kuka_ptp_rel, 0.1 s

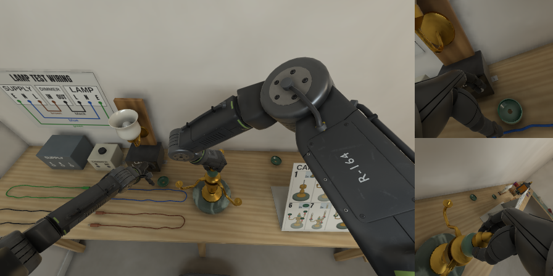R joints 102 -12 -134 85 95 -80 161, 467 5 1045, 1 2 -100, 35 -94 -1, 24, tips 13 23 104, 19 61 106, 4 58 106, -9 35 47, -18 35 43. L joints 15 44 -43 86 22 -36 64, 514 268 881, 8 -30 -95, -96 -27 1, 70, tips 12 2 105, 20 -80 105, 5 -80 106, -8 -34 55, -18 -32 50. Torso joints 916. Base. Head 3 49. Camera 132 7 1583, 66 3 -75, 5 -100 0

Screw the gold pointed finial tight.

R: PTP_REL {A1 -1.01, A2 3.54, A3 1.19, A4 4.32, A5 -9.20, A6 0.96, A7 -5.49}
R: GRIP(35.4)
R: SET_thumb({thumb_x 0.0, thumb_y -3.8, thumb_z 0.0})
R: SET_index({index_x 0.2, index_y 3.4, index_z 0.0})
R: SET_middle({middle_x 0.3, middle_y 3.6, middle_z 0.0})
R: SET_ring({ring_x 0.1, ring_y -0.9, ring_z 2.1})
R: SET_little({little_x -0.3, little_y -2.0, little_z 2.1})
L: PTP_REL {A1 -0.02, A2 0.00, A3 0.00, A4 -0.06, A5 0.00, A6 0.08, A7 -0.01}
L: GRIP(69.3)
